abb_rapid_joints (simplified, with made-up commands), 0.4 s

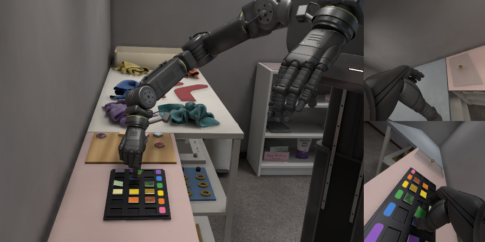R joints -7 64 -18 97 85 -39 -42, 410 -363 42, 0 0 -100, 74 67 0, 13, tips 13 20 105, 13 54 106, 6 38 53, -8 35 48, -18 35 43. L joints 133 40 -126 129 73 -63 91, 464 122 360, 0 0 -100, -100 0 0, 81, tips 13 10 103, 18 -89 104, 3 -90 105, -11 -90 102, -24 -88 86. Torso joints 798. Base. Camera 967 425 519, -64 -70 -32, -75 66 5
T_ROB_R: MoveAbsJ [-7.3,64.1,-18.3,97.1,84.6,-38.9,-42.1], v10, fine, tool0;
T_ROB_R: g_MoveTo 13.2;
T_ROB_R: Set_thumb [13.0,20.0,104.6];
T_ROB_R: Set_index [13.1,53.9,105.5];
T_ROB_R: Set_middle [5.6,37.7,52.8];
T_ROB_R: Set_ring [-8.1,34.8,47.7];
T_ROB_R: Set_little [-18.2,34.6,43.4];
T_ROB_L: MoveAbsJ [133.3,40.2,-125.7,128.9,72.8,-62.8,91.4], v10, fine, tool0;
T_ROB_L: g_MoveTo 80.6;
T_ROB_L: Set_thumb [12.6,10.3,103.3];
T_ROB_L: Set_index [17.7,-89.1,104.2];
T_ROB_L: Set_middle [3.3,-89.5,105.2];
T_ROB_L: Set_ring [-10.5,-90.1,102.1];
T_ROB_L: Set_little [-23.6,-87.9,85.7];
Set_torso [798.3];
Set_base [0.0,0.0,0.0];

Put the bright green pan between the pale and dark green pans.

T_ROB_R: MoveAbsJ [4.5,57.7,-23.4,90.0,87.9,-50.0,-57.1], v150, fine, tool0;
T_ROB_R: g_MoveTo 0.0;
T_ROB_R: Set_thumb [14.8,31.0,102.5];
T_ROB_R: Set_index [14.3,44.3,102.5];
T_ROB_R: Set_middle [5.6,37.7,52.7];
T_ROB_R: Set_ring [-8.2,34.6,47.6];
T_ROB_R: Set_little [-18.1,35.3,42.6];
T_ROB_L: MoveAbsJ [133.4,40.3,-125.6,129.0,72.9,-62.8,91.4], v10, fine, tool0;
Set_base [-0.1,0.1,0.0];
